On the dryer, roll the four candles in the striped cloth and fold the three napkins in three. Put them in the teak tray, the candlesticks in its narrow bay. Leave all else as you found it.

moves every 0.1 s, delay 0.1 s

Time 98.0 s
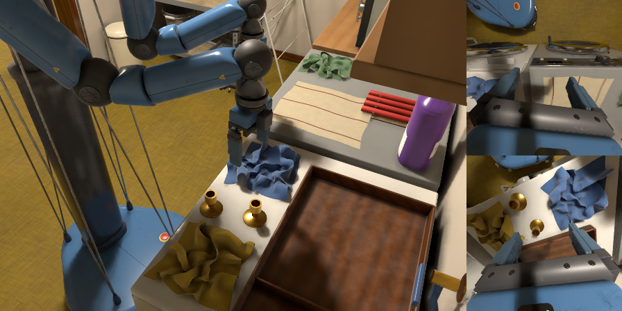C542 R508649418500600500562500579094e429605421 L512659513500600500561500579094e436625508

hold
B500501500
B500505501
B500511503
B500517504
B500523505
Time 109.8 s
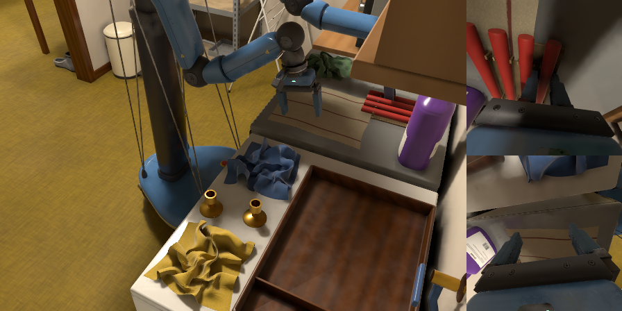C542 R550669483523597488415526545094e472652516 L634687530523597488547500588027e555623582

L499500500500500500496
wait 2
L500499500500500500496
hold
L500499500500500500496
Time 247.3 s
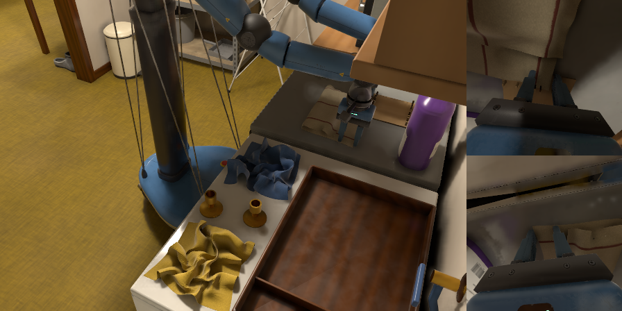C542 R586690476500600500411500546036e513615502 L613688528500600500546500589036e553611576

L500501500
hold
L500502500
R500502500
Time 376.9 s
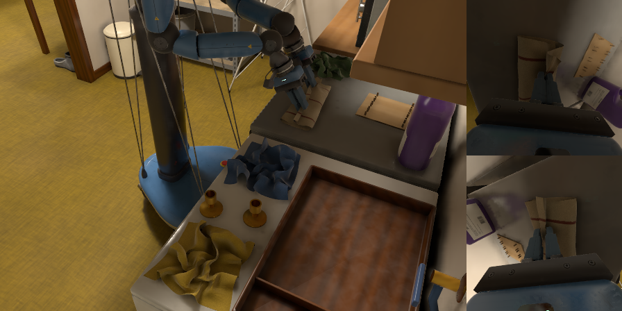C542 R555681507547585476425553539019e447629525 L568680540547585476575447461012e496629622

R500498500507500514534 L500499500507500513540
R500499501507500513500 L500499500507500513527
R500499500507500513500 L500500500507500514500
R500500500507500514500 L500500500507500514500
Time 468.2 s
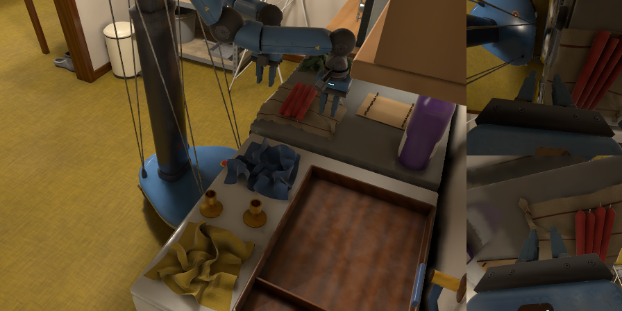C542 R572678495500600500411500546026e494615514 L528679544500600500589500454034e498628617

R499501507 L522495517
R499501508 L525495516
R500501509 L527496516
R499501509 L529497515
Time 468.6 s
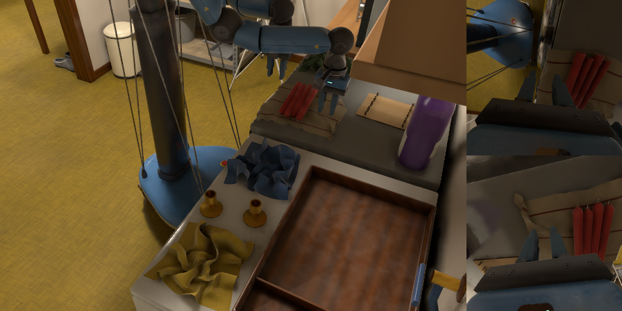C542 R572678498500600500411500546026e493616515 L538677551499600500589500454034e498629619

R499502510 L529498513
R499502510 L528499512
R499502511 L527500510
R498503513 L529501507
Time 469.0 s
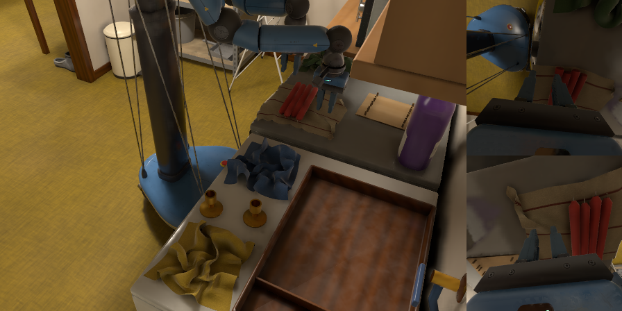C542 R571679503500600500411500546026e493616517 L551676557499600500589501454034e500628618

R497505514 L532503504
R497507514 L532505502
R498509514 L529507500
R498511512 L522509499
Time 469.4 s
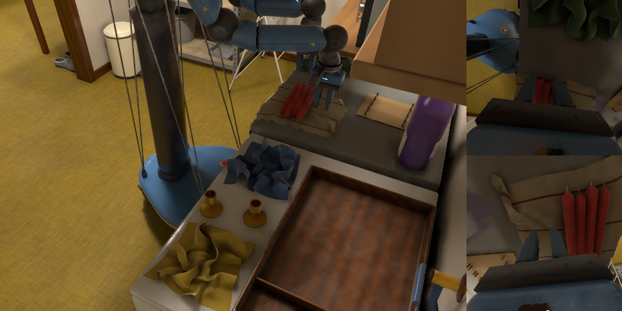C542 R570681509500600500411500546026e491617519 L564678558499600500589500454034e506628613

R499513508 L513512500
R499512505 L506513500
R499509503 L503511500
R499506501 L501507500
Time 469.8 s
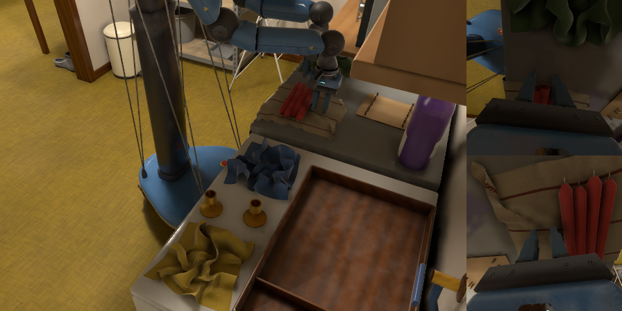C542 R570687512500600500411500546026e491618521 L570684558500600500589500454034e509627610

R500503500
L500501500
hold
hold
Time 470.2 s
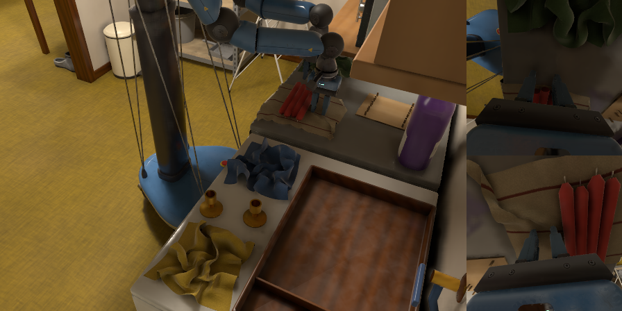C542 R570688512500600500411500546026e491617521 L570685558500600500589500454034e510627610

hold
R500500500 L499500499
R500501500 L498502499
R500502500 L497504498
R500503500 L497505498
R499503500 L497505498
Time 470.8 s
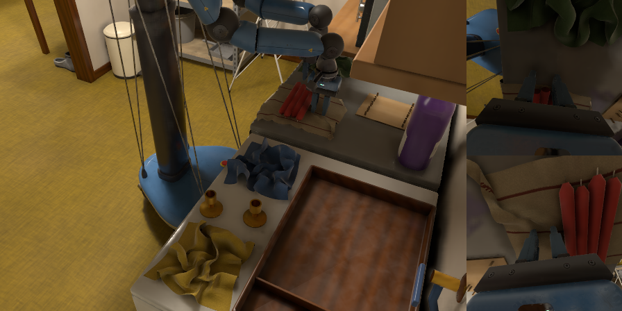C542 R570689512500600500411500546026e491617521 L569686557500600500589500454034e509627610

R499503500 L497504498
L498503499
R500501500 L499502499
hold
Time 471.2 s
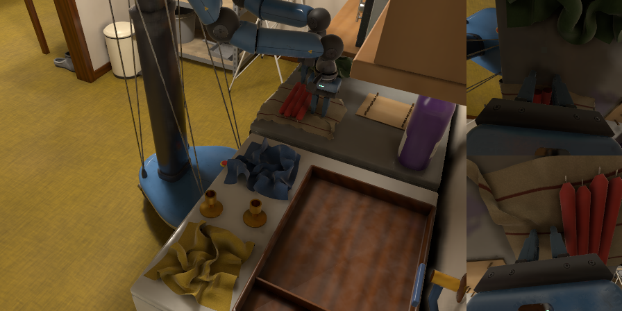C542 R570690512500600500411500546026e491617521 L568688557500600500589500454034e509627610

hold
hold
L500500499
L499500498
L498500497
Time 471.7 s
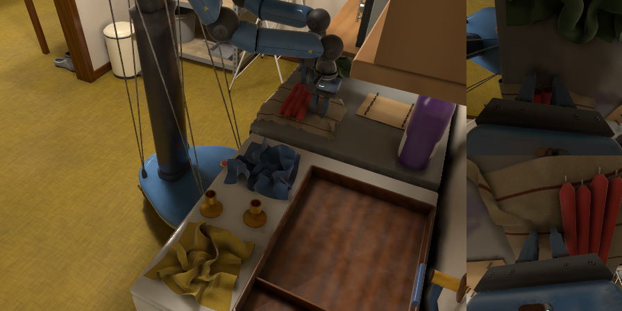C542 R570690512500600500411500546026e491617521 L568688556500600500589500454034e509627610

L498500496
L498500495
L497500495
L497500495
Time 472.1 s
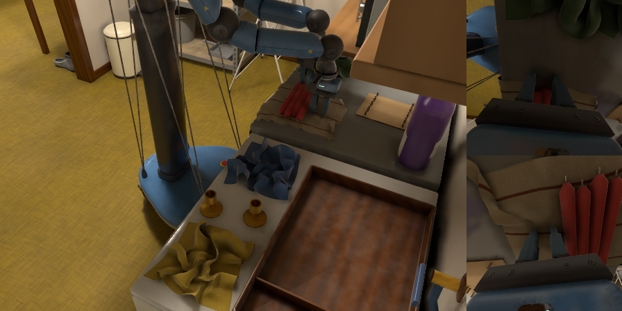C542 R570690512500600500411500546026e491617521 L567688554500600500589500454034e509627609

L497500495
L497500495
L497500495
L498500495
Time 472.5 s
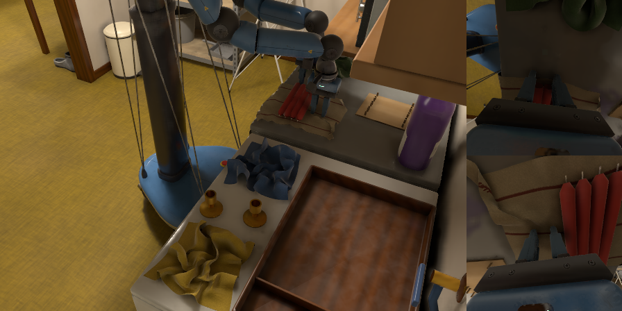C542 R570690512500600500411500546026e491617521 L566688552500600500589500454034e509627609

L498499496
L499499497
L499500498
hold
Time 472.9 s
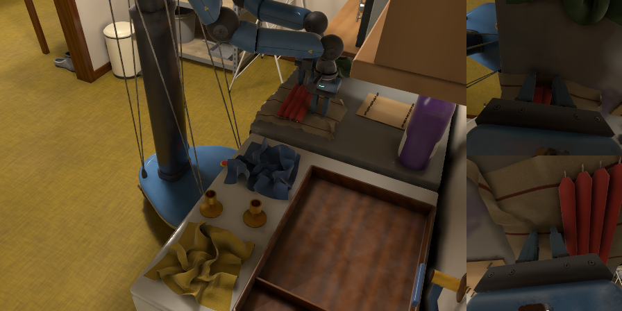C542 R570690512500600500411500546026e491617521 L565688551500600500589500454034e510627608

hold
hold
hold
R500498500 L501498501
R500495500 L502497503
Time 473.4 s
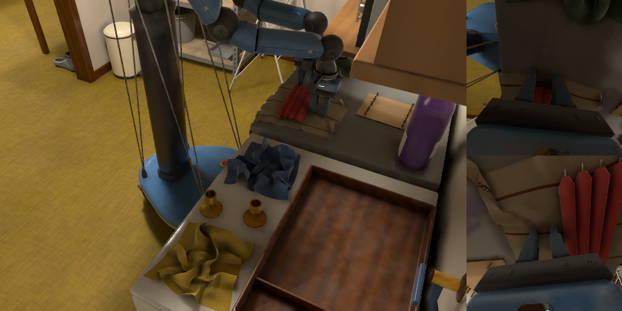C542 R570690512500600500411500546026e491617521 L565688551500600500589500454034e510627608

R500493500 L502497504
R500493500 L502497504
hold
hold
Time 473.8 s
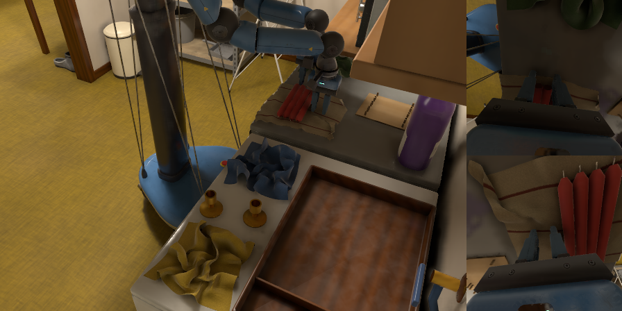C542 R570687512500600500411500546026e491618521 L566687552500600500589500454034e509627609

hold
R498491499500500500518 L499493500500500500510
R495482497 L499485501
R491477496 L498479503
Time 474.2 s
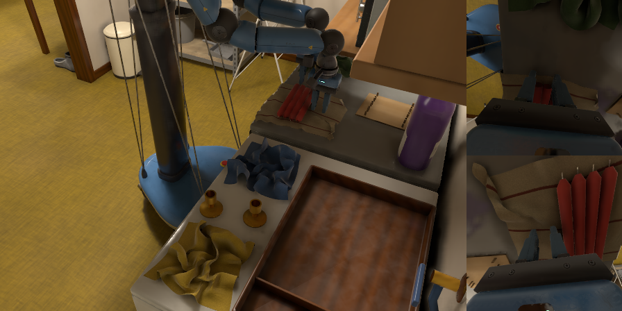C542 R569684512500600500411500546026e490618521 L566685552500600500589500454034e509627609

R486476496 L496477503500500499500
R481482498498500496500 L493483502498500495500
R477491500495500491500 L491491501495500491500
R470496504494500488500 L486495501494500488500
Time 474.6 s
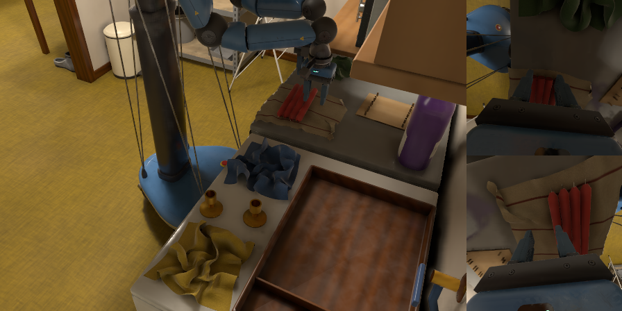C542 R563676510505600498411505546044e483621521 L564677553505600497589495454044e507627611

R463497507493500487500 L480495499494500487500
R460498509493500487500 L477496497493500486500
R460499511493500486500 L476497496493500486500
R463500511493500486500 L477499496493500487500
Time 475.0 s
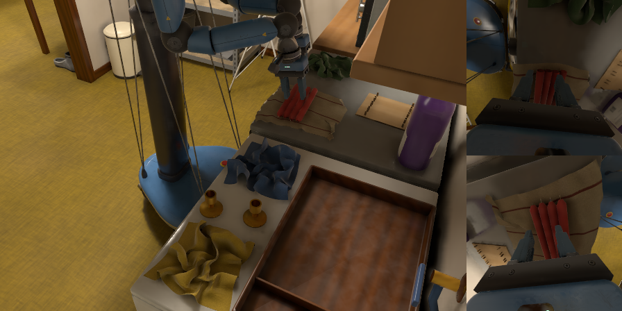C542 R547675513524596487415527545044e457628525 L555675552525596488585472456044e496629622

R466501511493500487500 L478500497493500487500
R471504510493500486500 L480503497492500486500
R475508509492500485500 L481508498492500486500
R476514508492500485500 L481513498492500485500
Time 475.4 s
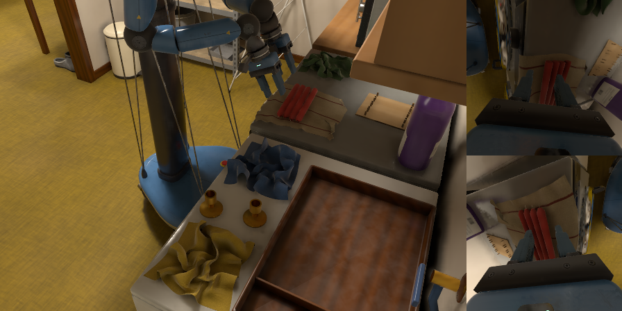C542 R533676518544587477423550540044e430627524 L546676551544587477577450460044e490627637

R478518508493500486500 L482517498492500485500
R481520507493500487500 L483519498493500487500
R486519506494500488500 L486518498494500489500
R491515505496500491500 L491514498496501492500
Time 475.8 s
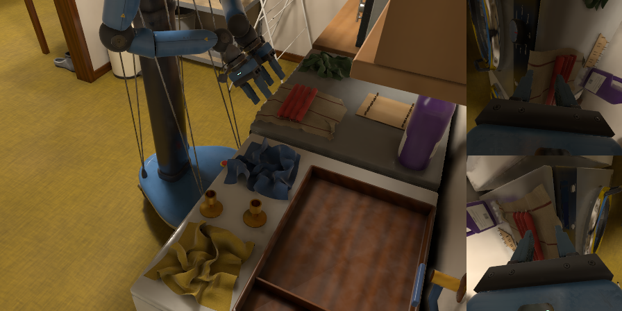C542 R524683522561573467436569533044e416622514 L538683550561573469564431467044e493625646

R494510503498500495500 L494509499497501496500
R497505502499500498500 L497504500498500498500
hold
R500499500
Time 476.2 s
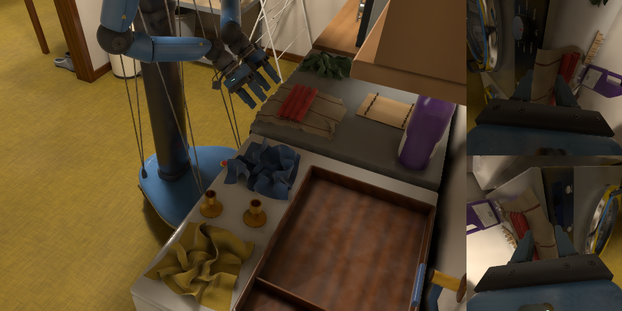C542 R522687523566567465441574531044e416621509 L536687550566567466559426469044e496625647

hold
hold
hold
R500502500500500500510 L500501499500500500510
R501503500 L501503499
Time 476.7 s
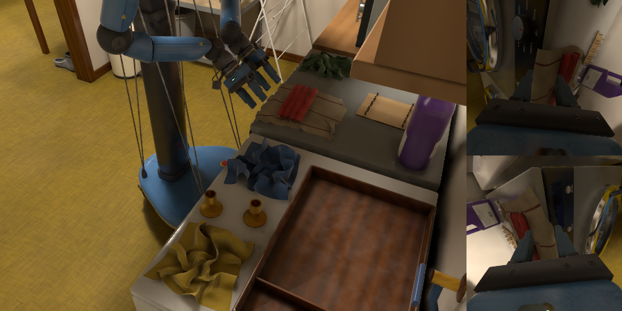C542 R522687523566567465441574531044e416621509 L536687550566567466559426469044e496625647

R503505499 L503505499
R504507498 L504507499
R504508498 L504508498
R505507497 L505508498
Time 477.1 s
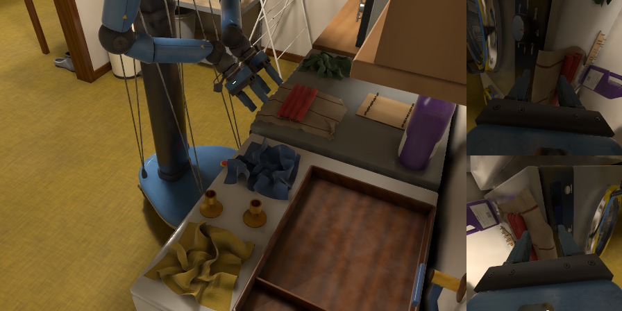C542 R523690522566567465441574531054e416622510 L537689549566567466559426469054e496625646

R505507497 L505507497
R506506497 L506506496
R507505496 L508504496
R509502496 L508503496
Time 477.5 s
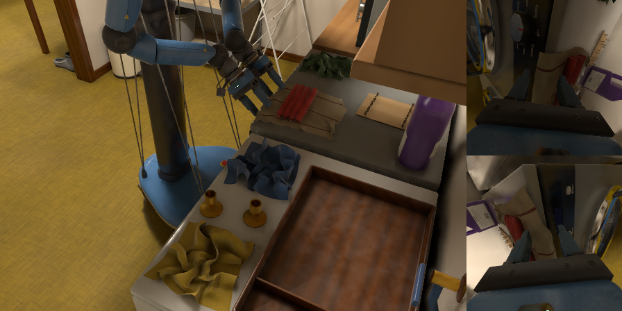C542 R525693521566567465441574531054e418623513 L540692548566567466559426469054e495626643

R506499497500500499500 L506500498
R502497499 L502496499
R500493500499500499500 L500492499499500499500
R499490500 L499490500499500498500
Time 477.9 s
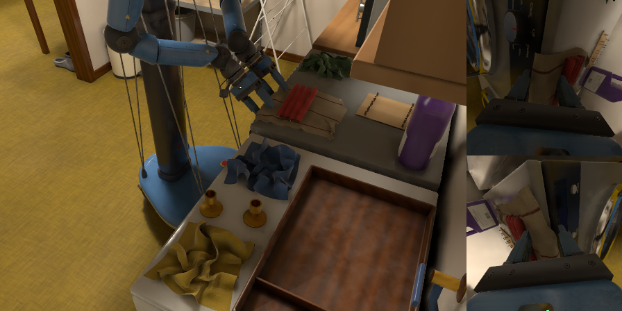C542 R528692520566566465441575531054e419623515 L542692547566567465559426469054e494626642

R498490501499500499500 L498491501
R498492501499500498500 L498492501500500499500
R499495501 L498495501499500499500
R499497501 L499497501
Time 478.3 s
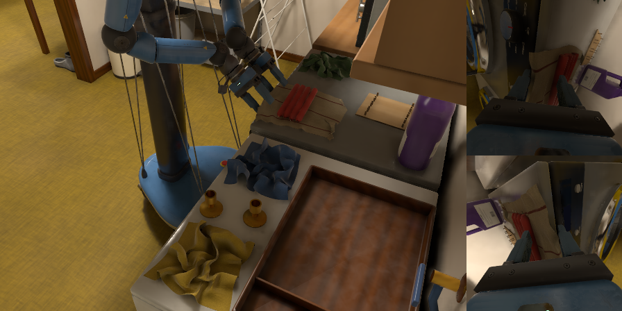C542 R527688520568564464443577530054e417623513 L541688547567565465558424470054e494626643

hold
L500499500
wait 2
R499500500500500500495 L499500500500500500495
R498500501 L498501501
R498501501500500500495 L498501502500500500495
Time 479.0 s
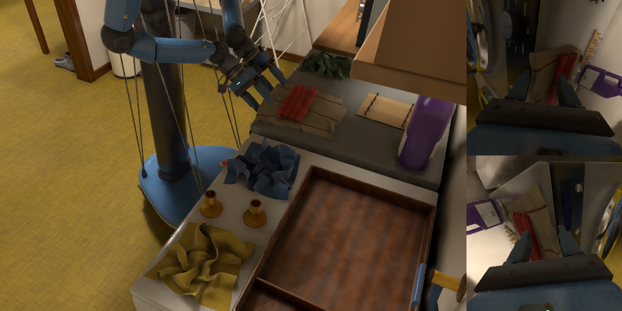C542 R526688520568564464443577530054e417622513 L541688547567565464558424470054e495626644

R497501501 L497501502
R497501502500500500495 L497501501500500500495
R497501502500500500495 L497501501
R498501501500500500495 L498501501
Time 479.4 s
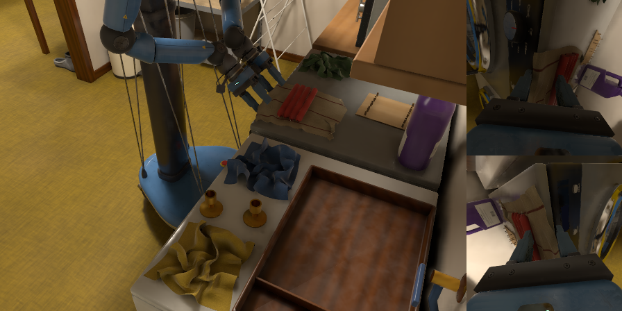C542 R525688521568564464443577530047e417622512 L539688548567565465558424470049e495626645

R499501500500500500495 L499501501500500500495
R500500500500500500495 L500500500500500500495
R500500500500500500495
R500500500500500500495 L500500500500500500495
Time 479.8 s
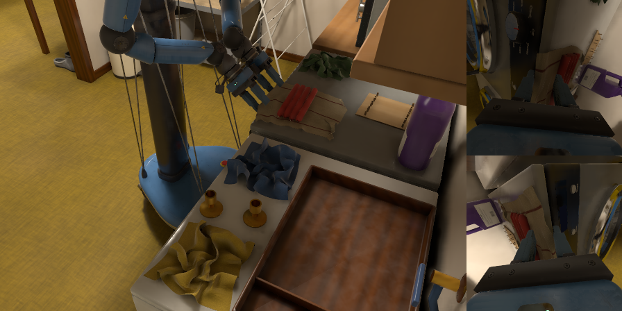C542 R525689521568564464443577530037e417622511 L539689548567565465558424470040e495626645

R500500500500500500495
R500499500500500500495 L500500500500500500495
R500499500500500500495
R500500500500500500495 L500499500500500500495
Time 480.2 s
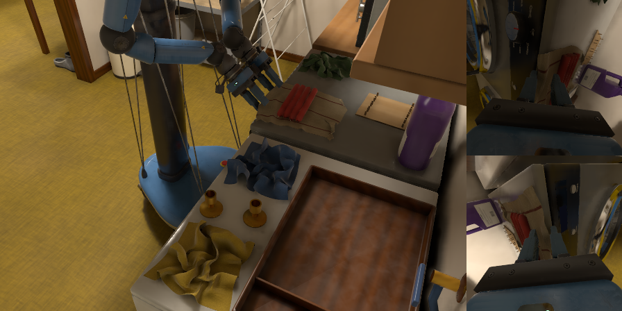C542 R525689521568564464443577530027e417622511 L539689548568565465558424470030e495626645

R500500500500500500495
R500500500500500500495 L500500500500500500495
R500500500500500500495
R500500500500500500495 L500500500500500500495
